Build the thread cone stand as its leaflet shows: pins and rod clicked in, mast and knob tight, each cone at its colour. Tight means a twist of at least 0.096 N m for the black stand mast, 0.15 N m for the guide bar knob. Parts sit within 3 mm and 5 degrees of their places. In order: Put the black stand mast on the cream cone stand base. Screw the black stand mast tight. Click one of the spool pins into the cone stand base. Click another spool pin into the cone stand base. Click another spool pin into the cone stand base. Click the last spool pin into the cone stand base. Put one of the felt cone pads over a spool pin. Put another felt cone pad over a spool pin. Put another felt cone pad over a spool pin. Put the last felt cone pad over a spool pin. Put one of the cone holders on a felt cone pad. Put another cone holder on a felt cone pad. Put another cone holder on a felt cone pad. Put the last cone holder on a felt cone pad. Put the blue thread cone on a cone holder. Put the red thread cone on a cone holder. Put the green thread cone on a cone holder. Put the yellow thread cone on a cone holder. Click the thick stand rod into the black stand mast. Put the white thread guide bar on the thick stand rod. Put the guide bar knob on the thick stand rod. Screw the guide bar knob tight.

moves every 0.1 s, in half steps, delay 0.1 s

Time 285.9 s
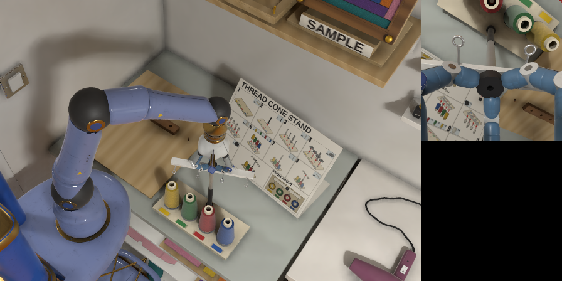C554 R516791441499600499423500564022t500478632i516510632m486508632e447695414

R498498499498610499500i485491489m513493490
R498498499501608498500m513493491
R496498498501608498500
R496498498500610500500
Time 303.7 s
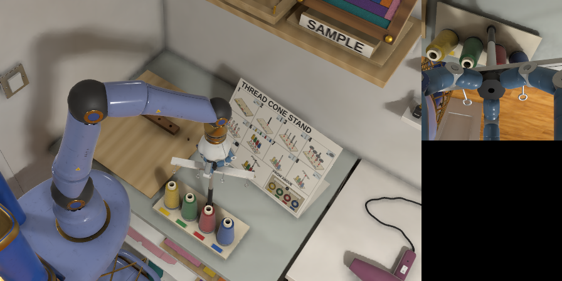C554 R516791440499600499558500418022t500481632i516509632m483509632e446695420

R501498498498610499500
R500500500498608499500
R500500500501608498500
R500498500501608498500
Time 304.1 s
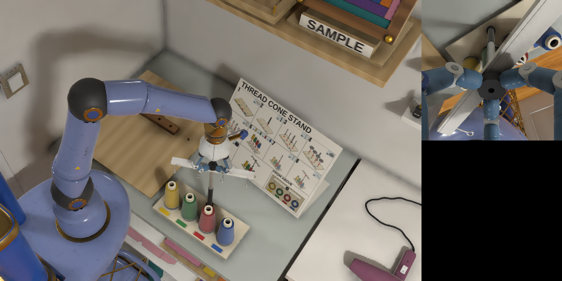C554 R516791440499600499479499402022t500481632i516509632m483509632e445695421

R500498500500604500500
R500500500498582499500
R500500500498554499500
R500498500500526500500
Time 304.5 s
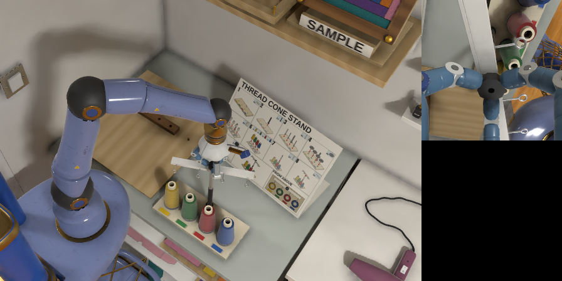C554 R516791440499600500422499437022t500481632i516509632m483509632e445695422

hold
hold
hold
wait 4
R500498500500494500500t500505497i492497495m507495495
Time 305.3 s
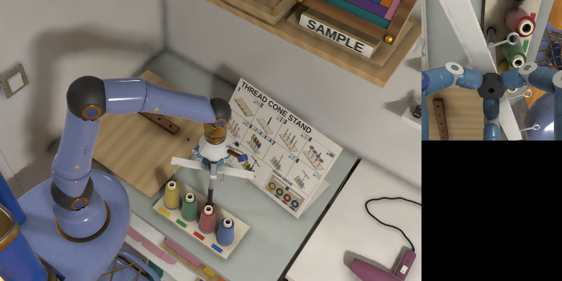C554 R516791440499600499413499451022t500481632i516509632m483509632e445695422

R500498500500486500500t500499500i499500500m501500500
R500498500500468500500i501500500m500501500
R500498500498446499500t500498500i502500500m499501500
R500498500498420499500t500498500i502500500
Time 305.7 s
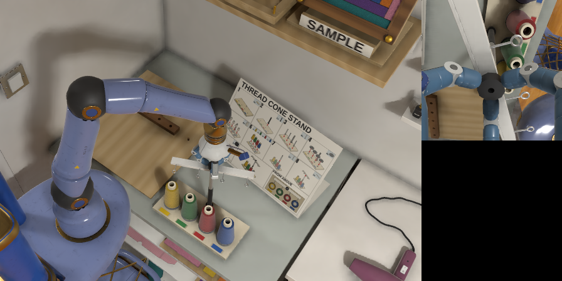C554 R516791440500600499420499441025t500479632i517510633m481510633e445695422

R500498500500402500500t500497499i502501499m498501499
R500500500500394500500t500495500i505503499m496503499
R500500500500390500500i505503500m496503500
R500500500497390501500t500498501m498502501
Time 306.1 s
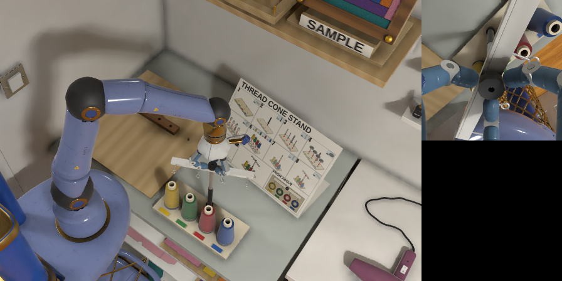C554 R516791440501600499476499403031t500476632i520511632m479511632e444695421

R501500498497392501500i501501501
R500500500500392500500e501500487
R500500500500392500500
R498500499500392500500
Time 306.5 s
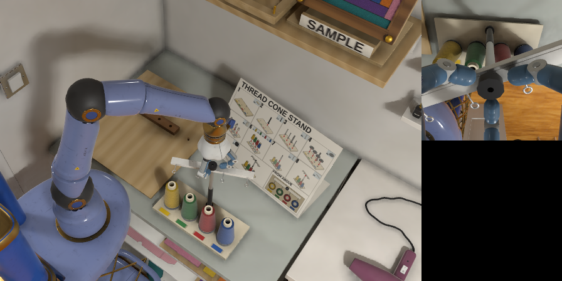C554 R516791440501600499555499416037t500474632i523513633m477513633e445695420

R500500500499392502500
R500500500497392501500
R500500500498390499500
R500498500500390500500
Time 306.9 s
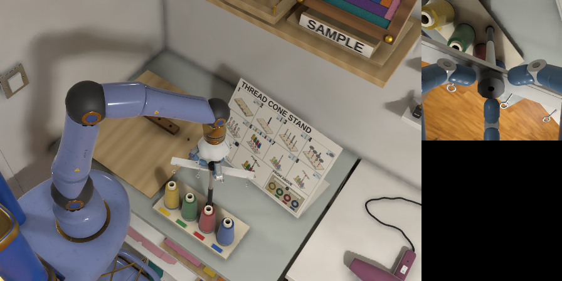C554 R516791440501600500598499482037t500474633i523513633m477513633e445695418

R501500498499392502500
R500500500497392501500
R500500500497392501500
R498500499500392500500
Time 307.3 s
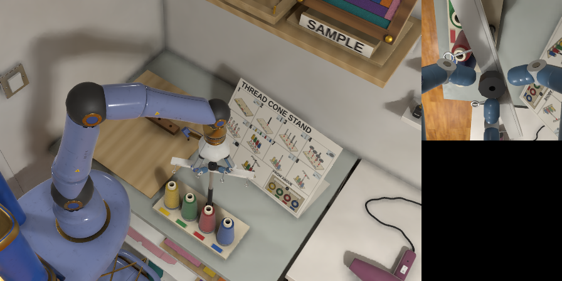C554 R516791440501600500580499560037t500474633i523513633m477513633e445695418

R500500500500392500500
R500498500499390502500
R500498500497392501500
R502500501498392499500
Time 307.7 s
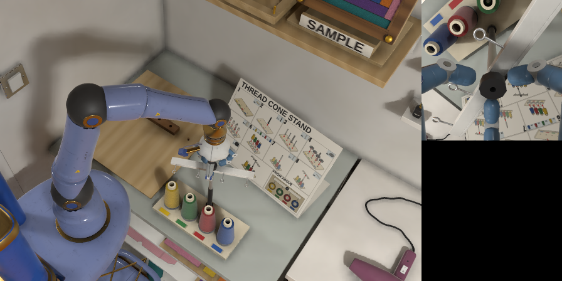C554 R516791440500600500510500599037t500474633i523513633m477513633e446695417

R500500500500392500500
R500500500500392500500
R500500500500394500500e505500489
R500500500498410499500
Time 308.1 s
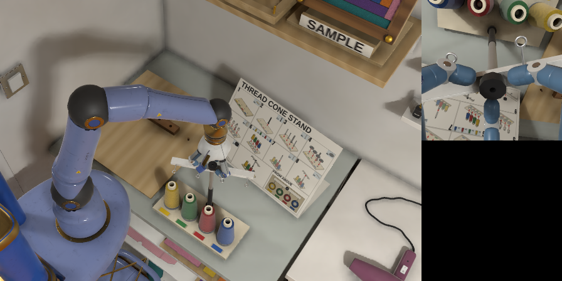C554 R516791440499600500434499576037t500474633i523513633m477513633e446695416

R500498500498432499500
R500500500500460500500
R500500500
hold
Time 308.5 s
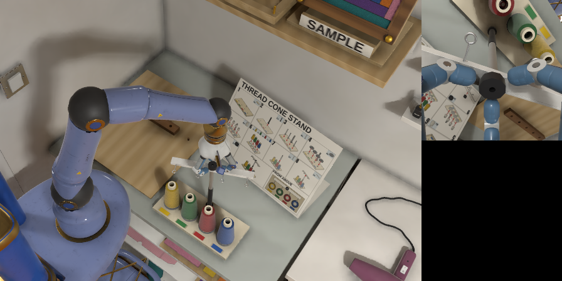C554 R516791440500600499405500533037t500474633i523513633m477513633e447695414

hold
Rt500505500i495497500m505497500
hold
Rt500505500i495497500m505497500
Rt500503500i495497500m505497500
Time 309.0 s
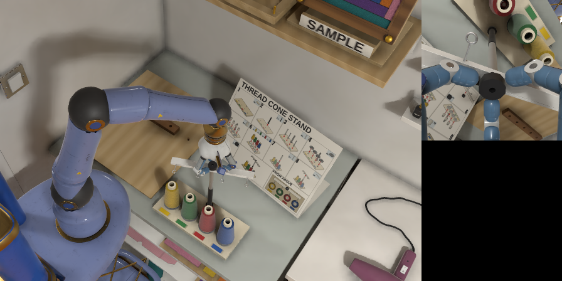C554 R516791440500600500405500532029t500477633i520511633m480511633e447695414

Rt500503500i498499499m501500499
Rt500498500m501499499
Rt500502497i493496495m507496495
Rt500507495i487493492m513493492
Rt500510494i484491489m516491489
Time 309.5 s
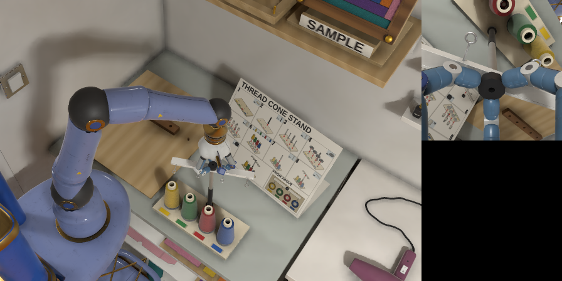C554 R516791440499600500405500532024t500480632i517510632m483510632e447695414

hold
R501498498500510500500
R501498498500526500500
R500498500500552500500
R500498500500580500500
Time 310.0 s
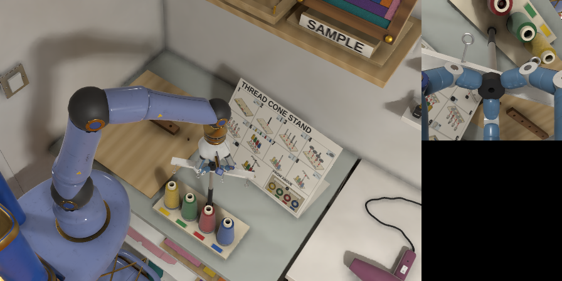C554 R516791440499600500409500540022t500480631i516509632m483509632e447695415

R501498498500596500500
R501498498500602500500
R500498500500602500500
R500498500500602500500
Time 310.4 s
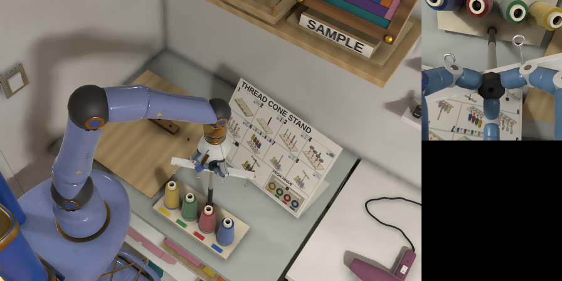C554 R516791440499600499454500589022t500481631i516509632m483509632e446695416

R501498498500602500500
R501498498500602500500
R501498498500602500500
R501498498500602500500
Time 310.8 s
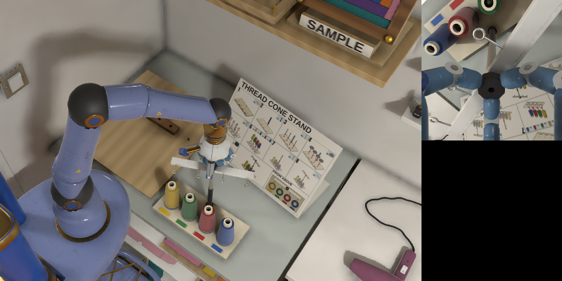C554 R516791440499600499528501596022t500480631i517509632m484509632e446695417

R501498498500602500500
R500498500500604500500
R500498500500590500500
R501498498499564497500
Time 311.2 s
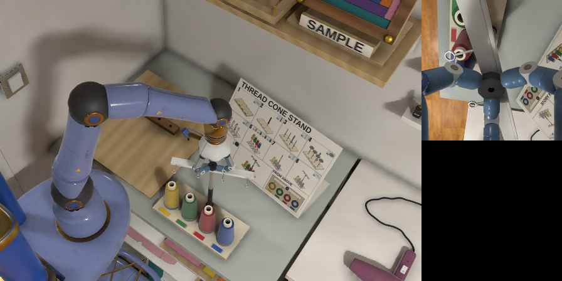C554 R516791440499600499587501548022t500480631i517509632m484509632e446695418

R498498499499538497500
R498498499500516500500
hold
hold
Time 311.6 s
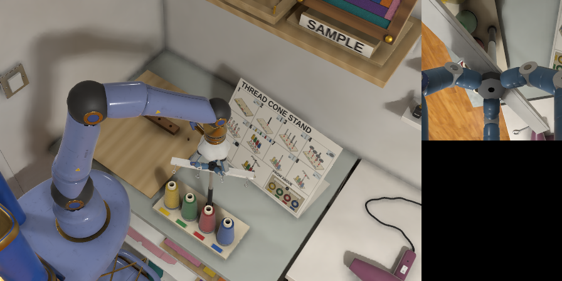C554 R516791440499600499598501518022t500480631i517509632m484509632e446695419

hold
R501498498500516500500
R501498498500538500500
R500498500500566500500
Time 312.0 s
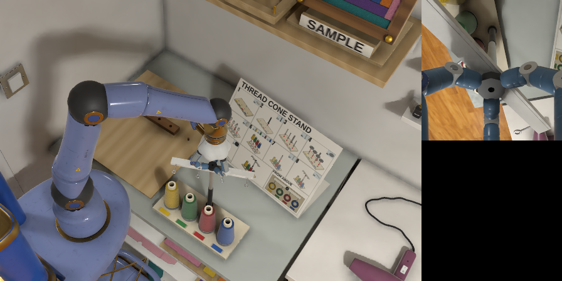C554 R516791440499600499599501513022t500480631i517509632m484509632e446695419

R500498500501588498500
R500498500499596497500
R500498500498598499500
R500498500500598500500i484493489
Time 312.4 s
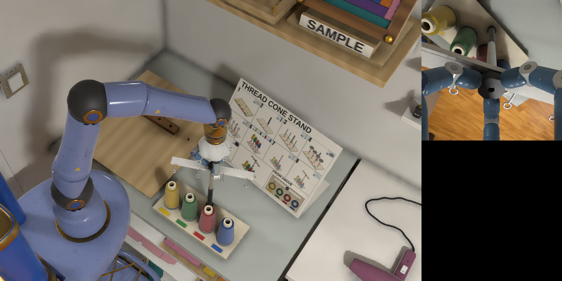C554 R516791440499600499589500455022t500480631i517509632m484509632e445695420

R500498500501598498500
R500498500501600498500
R500498500500596500500e501500498
R500498500500576500500
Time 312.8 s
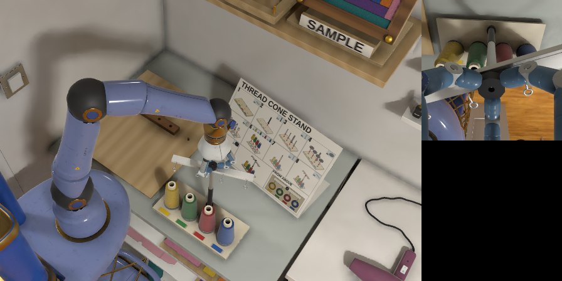C554 R516791440499600500535500407022t500480631i517508632m485510632e445695421

R501498498498550499500i482496489m512489490
R500498500498526499500
hold
Ri481497489m511487490
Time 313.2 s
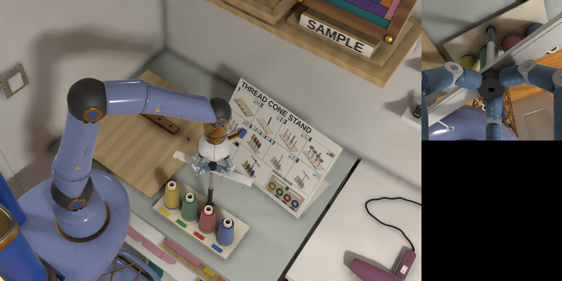C554 R516791440499600499496499400022t500480631i518507632m485512632e445695421

hold
R500498500500504500500
R500498500500518500500
R500498500500532500500
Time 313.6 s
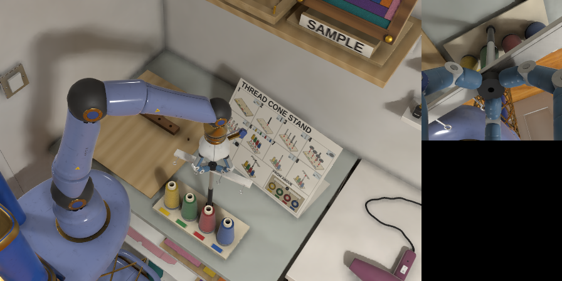C554 R516791440499600499495499400022t500480631i517507632m484511632e445695421

R500498500500538500500i482498488m512487489
R500498500501538498500
R500498500501524498500
R500498500500510500500m511486489
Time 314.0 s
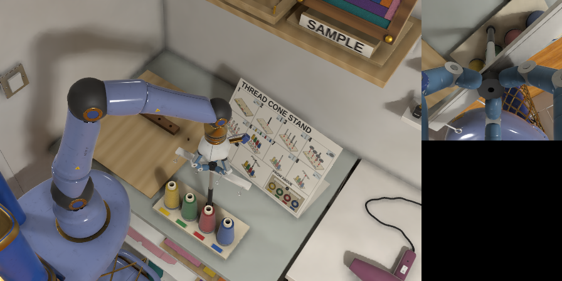C554 R516791440499600499470499405022t500480631i517507632m484511632e445695421

hold
Ri481499488m511485489
Rt500506496i488496492m509489492
R500498500500496500500t500502499i495499498m504496498
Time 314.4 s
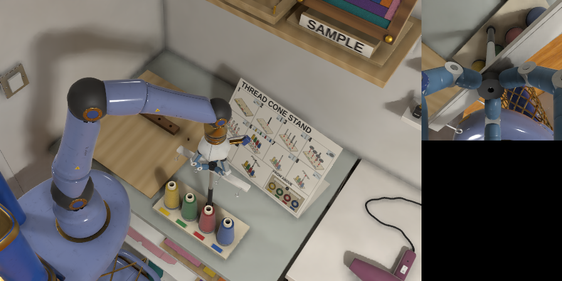C554 R516791440499600499466499406022t500480631i516508632m484510632e445695421

R500498500500492500500t500499500i501499500m500501500
R500498500500494500500t500499500i502500500
R500498500500496500500t500498500i502501500m499501500
R500498500i502501499m498501499
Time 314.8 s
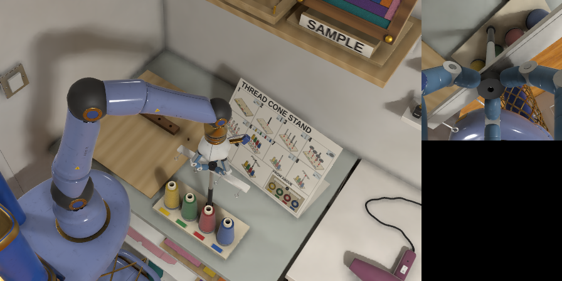C554 R516791440499600499470499405025t500478632i518508633m483511633e445695421

R500494500500498500500t500495500i506504500m495503500
R498480499t500490501i509507500m490505500
R496464498t500488506i513509507m486507507
R490448498t500485513i512508512m487507512
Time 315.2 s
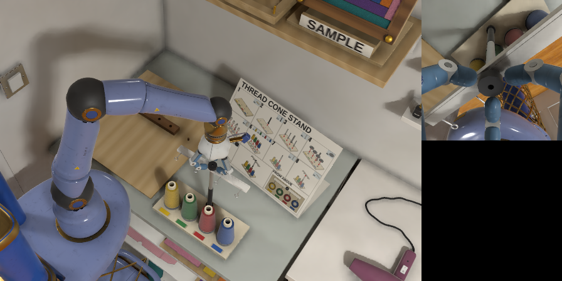C554 R516790440499600499472499404033t500475632i522511632m479513633e444695421

R479438493t500484512i515510512m486508511
R456442486t500485507i514509507m486508507
R435454480m490505503
R419470475i505503501
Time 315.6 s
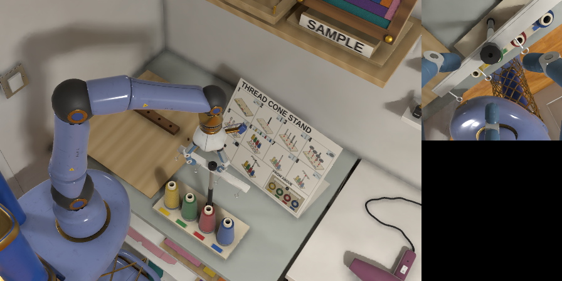C554 R511777439500600499472499404078t500453646i541524646m460524645e436693417

R413484475t500498500
R417492476t500498500
R429496479
R448498485
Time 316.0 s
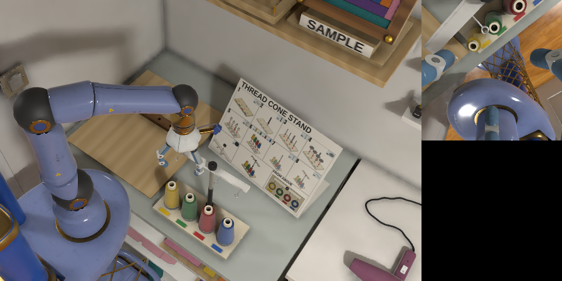C554 R493773434500600500472500404089t500448646i546527646m454526647e418692409

R465500490
R483500495
R494500498
hold
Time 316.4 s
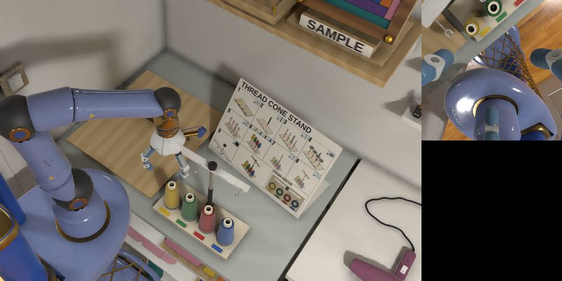C554 R485772431500600500472499404089t500447646i546527646m454526647e411692405

hold
hold
hold
hold
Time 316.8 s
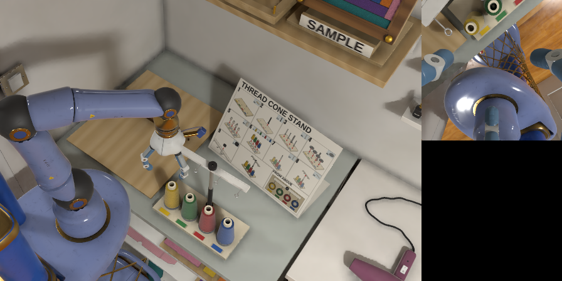C554 R485772431499600499472499404089t500447646i546527646m454526647e411692405

hold
hold
hold
hold
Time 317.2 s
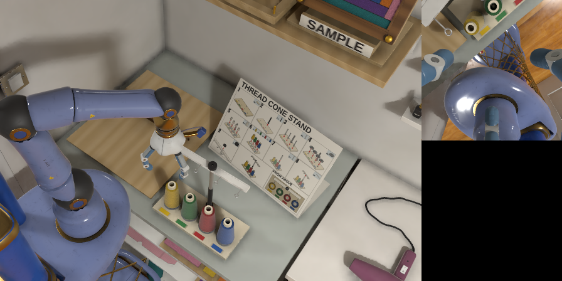C554 R485772431499600499472499404089t500447646i546527646m454526647e411692405

hold
hold
hold
hold
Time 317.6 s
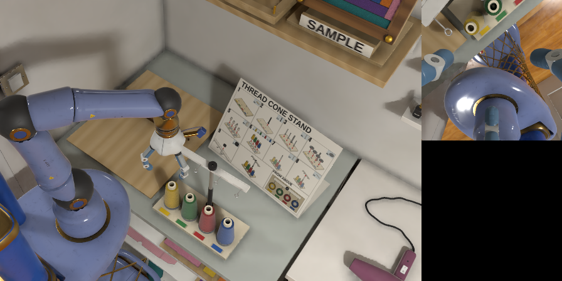C554 R485772431499600499472499404089t500447646i546527646m454526647e411692405

done
